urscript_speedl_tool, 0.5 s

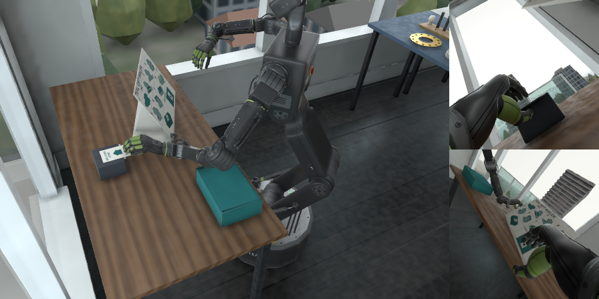R -78 987 1767, -20 90 -38, -42 -43 -80, 55, tips 15 12 124, 21 82 126, 4 82 125, -12 82 121, -28 84 109. L -363 1053 1168, -90 40 -16, 40 92 5, 28, tips 15 -25 124, 21 -68 126, 4 -69 125, -13 -69 122, -28 -69 109. Base. Camera 1134, 2 66 75, 100 -3 0

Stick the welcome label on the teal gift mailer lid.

speedl(in_tool([0.000, 0.000, 0.000, 0.00, 0.00, 0.00]), a=5) # right
rq_move(108) # right
set_thumb([0.000, 0.000, 0.000]) # right
set_index([0.000, 0.000, 0.000]) # right
set_middle([0.000, 0.000, 0.000]) # right
set_ring([0.000, 0.000, 0.000]) # right
set_little([0.000, 0.000, 0.000]) # right
speedl(in_tool([0.000, 0.000, 0.000, 0.00, 0.00, 0.00]), a=5) # left
rq_move(216) # left
set_thumb([0.000, -0.011, -0.001]) # left
set_index([0.000, 0.013, 0.000]) # left
set_middle([0.000, 0.009, 0.000]) # left
set_ring([0.000, 0.011, 0.000]) # left
set_little([0.000, 0.012, 0.000]) # left
set_base([0.000, 0.000, 0.000])
